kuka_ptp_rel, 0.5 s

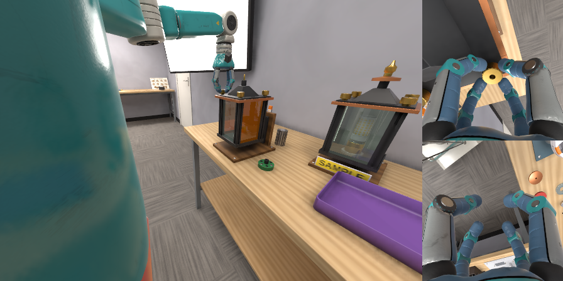R joints 80 99 -52 139 118 -94 138, 275 -327 1094, 0 -1 -100, 24 -97 1, 41, tips 0 -27 123, 27 0 123, 0 27 123, -27 0 123. L joints 69 76 -55 59 -91 99 -164, 504 575 1029, -1 0 -100, -95 -30 1, 26, tips 0 19 123, 19 0 123, 0 -20 123, -20 0 123. Torso joints 448. Base. Head 57 24. Camera 127 78 1075, 49 77 -41, 84 -54 0

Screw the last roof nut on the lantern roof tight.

R: GRIP(40.8)
L: PTP_REL {A1 -0.05, A2 0.03, A3 0.04, A4 0.25, A5 -0.27, A6 -0.08, A7 14.99}
L: GRIP(36.5)
L: SET_thumb({thumb_x 0.0, thumb_y 5.6, thumb_z 0.1})
L: SET_index({index_x 5.3, index_y 0.0, index_z 0.3})
L: SET_middle({middle_x 0.0, middle_y -3.4, middle_z 0.0})
L: SET_ring({ring_x -3.4, ring_y 0.0, ring_z 0.1})
